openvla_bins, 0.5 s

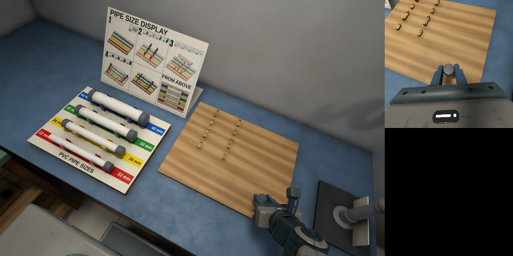R 217 219 638, -5 -13 99, 100 8 6, 27. Base. Camera 1493, 9 -55 -83

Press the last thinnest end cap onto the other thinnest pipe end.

35 97 128 84 108 92 3 128 128 128
